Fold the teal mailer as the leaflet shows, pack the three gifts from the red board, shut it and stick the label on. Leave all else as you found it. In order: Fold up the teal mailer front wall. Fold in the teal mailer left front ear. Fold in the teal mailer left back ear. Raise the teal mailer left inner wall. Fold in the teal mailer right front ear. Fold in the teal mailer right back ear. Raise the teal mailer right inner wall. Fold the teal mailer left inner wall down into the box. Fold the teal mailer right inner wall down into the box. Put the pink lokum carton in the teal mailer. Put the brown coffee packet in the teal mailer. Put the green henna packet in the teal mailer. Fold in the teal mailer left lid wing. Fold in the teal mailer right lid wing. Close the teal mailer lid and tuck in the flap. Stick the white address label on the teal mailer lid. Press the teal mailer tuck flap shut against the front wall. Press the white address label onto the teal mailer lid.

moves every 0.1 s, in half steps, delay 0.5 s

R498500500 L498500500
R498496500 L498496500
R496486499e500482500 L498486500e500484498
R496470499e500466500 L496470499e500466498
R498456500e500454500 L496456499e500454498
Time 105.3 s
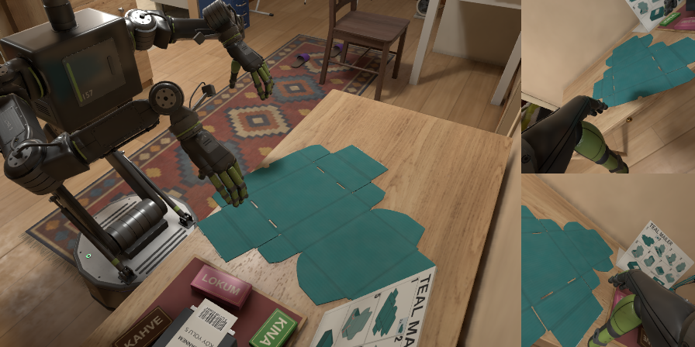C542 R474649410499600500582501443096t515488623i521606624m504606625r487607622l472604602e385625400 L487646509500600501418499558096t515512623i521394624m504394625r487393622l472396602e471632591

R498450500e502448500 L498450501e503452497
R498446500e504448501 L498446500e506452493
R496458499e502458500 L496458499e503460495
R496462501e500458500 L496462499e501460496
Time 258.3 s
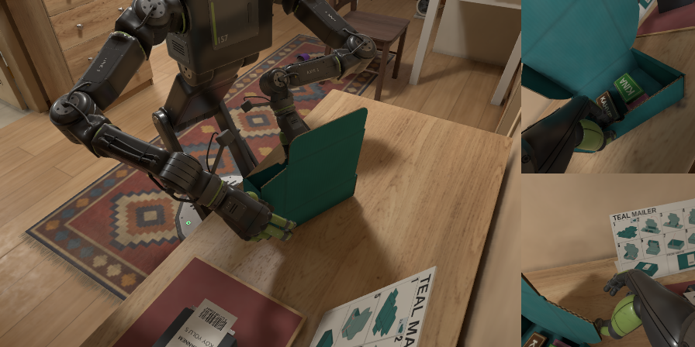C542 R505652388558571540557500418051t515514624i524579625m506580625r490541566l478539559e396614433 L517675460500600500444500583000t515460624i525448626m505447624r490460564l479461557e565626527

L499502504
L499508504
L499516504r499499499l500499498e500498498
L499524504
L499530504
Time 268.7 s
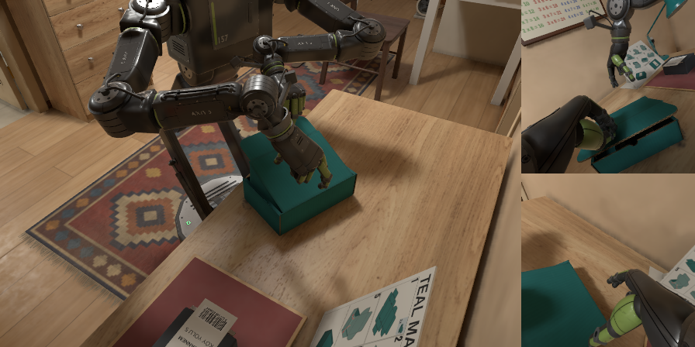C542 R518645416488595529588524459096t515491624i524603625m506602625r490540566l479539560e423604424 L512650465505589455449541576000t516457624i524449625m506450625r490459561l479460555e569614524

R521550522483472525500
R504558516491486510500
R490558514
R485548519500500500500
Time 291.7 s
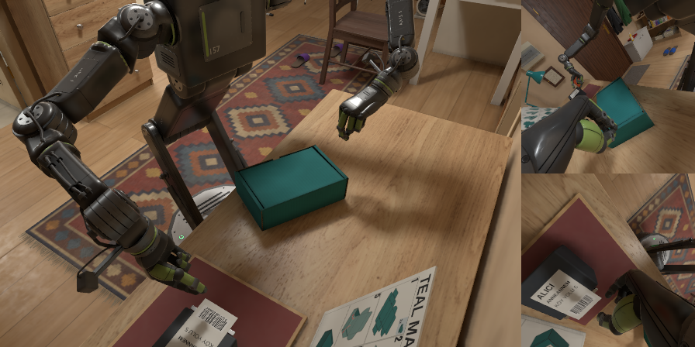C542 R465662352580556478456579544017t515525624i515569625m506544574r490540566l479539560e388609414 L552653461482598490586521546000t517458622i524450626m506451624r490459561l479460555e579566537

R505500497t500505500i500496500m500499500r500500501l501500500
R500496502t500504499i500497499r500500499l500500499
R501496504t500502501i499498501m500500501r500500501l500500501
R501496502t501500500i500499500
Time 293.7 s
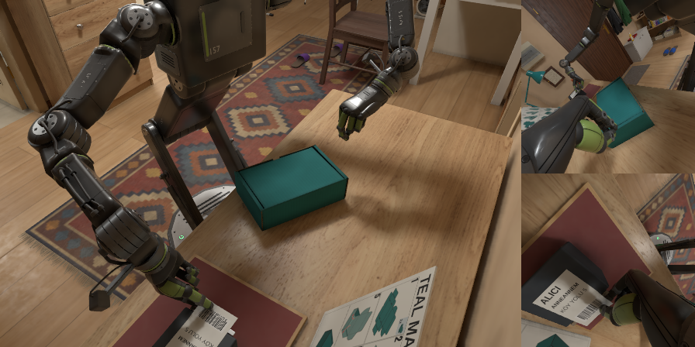C542 R468667349580556478456579544000t516539625i517554626m506543574r490540566l478539560e395613412 L552653461482598490586521546000t517458622i524450626m506451624r490459561l479460555e579566537

R489452493m500500497r500500497
R487456486i501494498m500500497r500500497l500500498
R485460478m500500497r500501497l500500498
R484464473m500500497
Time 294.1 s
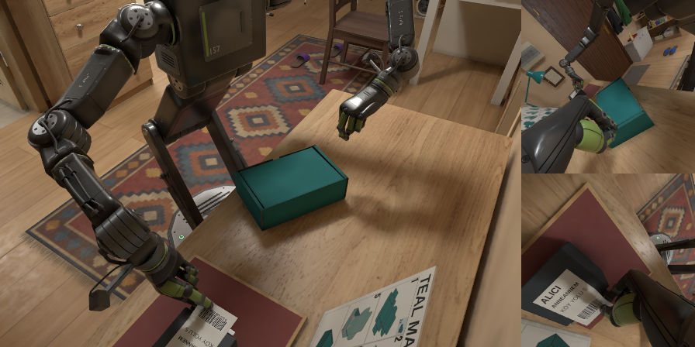C542 R468667349580556478456579544000t515539624i517551625m506543572r490540564l479539558e395613412 L552654461482598490586521546000t517458622i524450626m506451624r490459561l479460555e579566537

R484466475m500501498l500501498
R487468484r499501499
R506480533496490499500
R526494585492478498500e484504506
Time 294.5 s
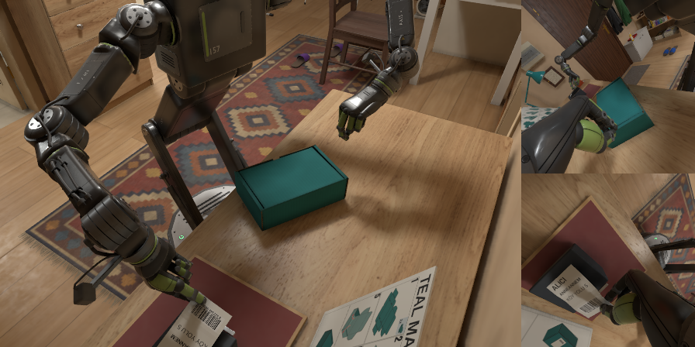C542 R466657345580556478456579544000t515540624i517552625m506544568r490540560l479540555e395610411 L552653461482598490586521546000t517458622i524450626m506451624r490459561l479460555e579566537

R533502612492472500500
R537502615492472500500t501507498i501492498m500500499
R539502615494472499500t501509497i501491497m500500498r500501499l500501499
R539502615494472499500t501510496i502490496r500501498
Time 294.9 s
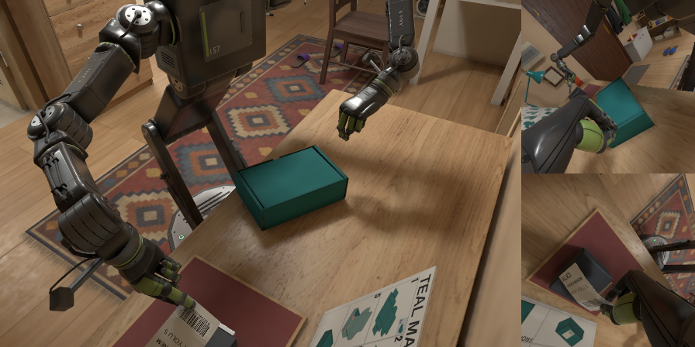C542 R464650340580556479456579543000t515540624i517552625m506544566r490541558l478541553e398607409 L552654461482598490586521546000t517458622i524450626m506451624r490459561l479460555e579566537

R539502615494470499500t501512495i502489495l500501499
R537504615494470499500t501513495i502488495m500501499
R537504613492472498500t501514495i502487495r500501499
R539502613492472498500t502512496i502488496l500500499
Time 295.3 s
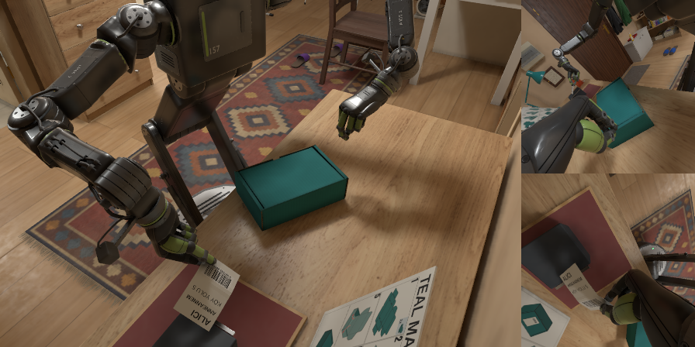C542 R472650364583556492448581529000t515540624i517551626m506544565r490542558l478541553e388606413 L552653461482598490586521546000t517458622i524450626m506451624r490459561l479460555e579566537

R539504615494470499500t502510496i502490496m500500499
R539504615494470500500t501506498i501494498
R539502613494472500500t501506498i501495498m500499501r500500501l501500501e561532480
R539502613494472499500r500499501 L496502501
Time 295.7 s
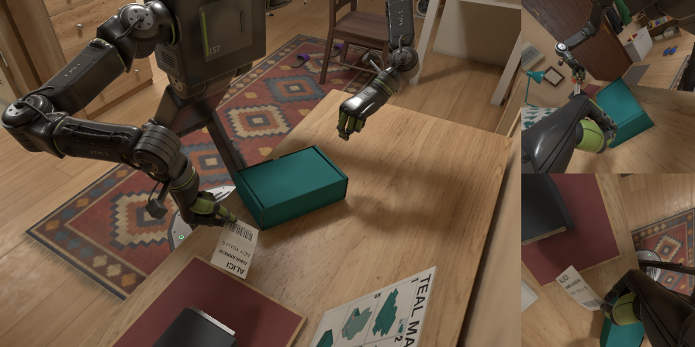C542 R480651388583555507444582514000t515541624i517551625m507545563r490542556l478542552e384606415 L552654461482598490586521546000t517458622i524450626m506451624r490459561l479460555e579566537

R536504608494474499500m500499502l501499501e578568493 L477504492e500526469
R533504604494474500500r500499501l501499501e596620518 L457506483e499534465
R533504604496474501500e613642541 L446508476e498540460
R537504606496474499500t501507498i501493498e620624554 L443510473e497542456
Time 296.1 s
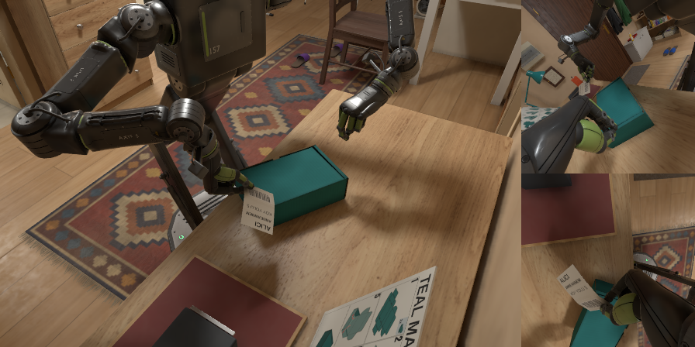C542 R489651413580556522443582497000t515540624i517551625m507545563r490543556l478542551e387609415 L552653461482598490586521546000t517458622i524450626m506451624r490459561l479460555e579566537

R529516582496482499500r500501499l500501500e586580545 L439510472e492538450
R511532538t501506498i501494498e530536526 L441508473
R498542508r500501500 L440508470
R494544499r500500501 L438510470
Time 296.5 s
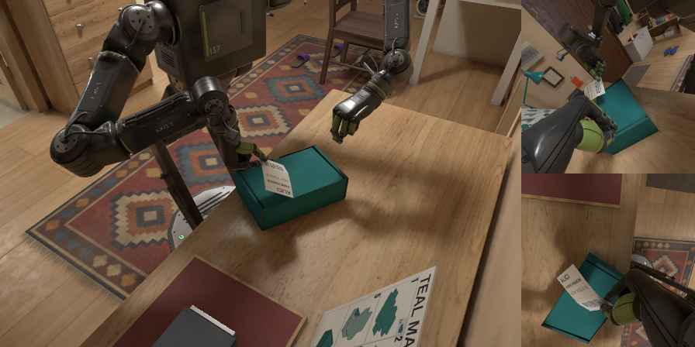C542 R496651436574557535446582482000t515540624i517552625m507544565r490542557l478541552e400623415 L546654458482598490586521546000t517458622i524450626m506451624r490459561l479460555e579568535

R490542498r500499501l501499500 L454508480
R486540497 L481504493
R488528497498500500500
L501500504
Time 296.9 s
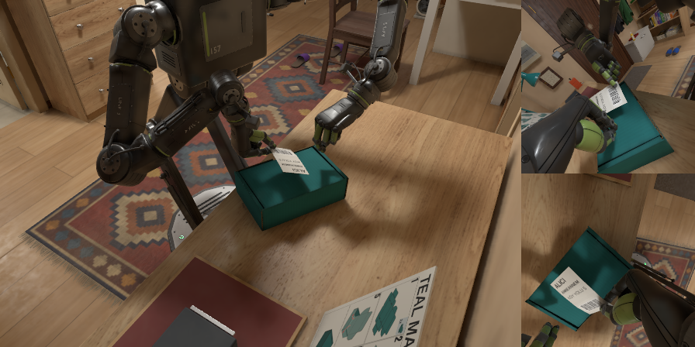C542 R501656450571557542448582475000t515540624i517551626m507544565r490543557l478542552e415642424 L534656451482598490586521546000t517458622i524450626m506451624r490459561l479460555e578572529

hold
R500502502
hold
R500502498500492500500 L477504500
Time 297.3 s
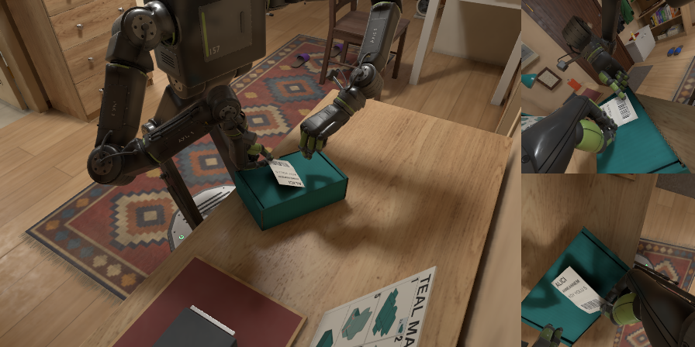C542 R499664448571557542449582475000t515540624i517551626m507544565r490542558l479541552e409643427 L527657447482598490586521546000t517458622i524450626m506451624r490459561l479460555e575572522

R501500494500484500500 L450510495
R501500494500486500500 L438516492500502502500
L442520491
L458528495498500501500
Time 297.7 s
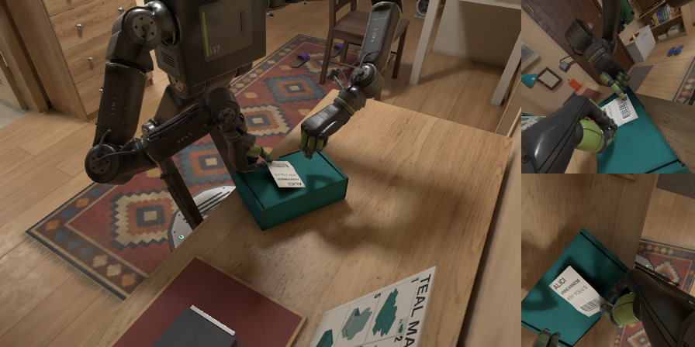C542 R499665448571557541449582474000t515540624i517551626m507544565r490542558l479541552e407643427 L527657447482598490586521546000t517458622i524450626m506451624r490459561l479460555e575572522

L478536498
L489538501
R500502502 L496532501
L498520501
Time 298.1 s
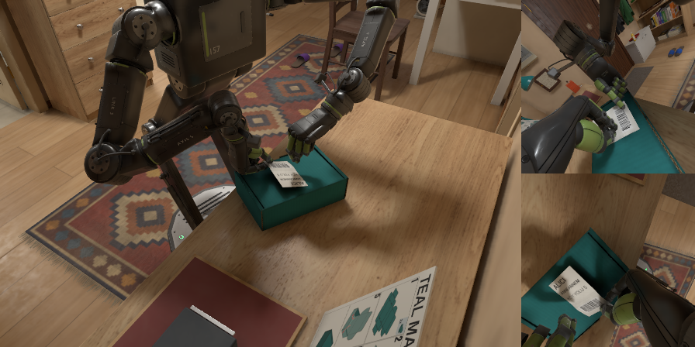C542 R499665447567557547451582470000t515540624i517551626m507544565r490542558l479541552e408642426 L517660445481598490586522546000t517458622i524450626m506451624r490459561l479460555e573573518

Lt500499499
L499510504t501491497i498504498m500504498
Lt502479491i497510495m499509495
Lt504470485i495515492m499513492r500499498l500499499
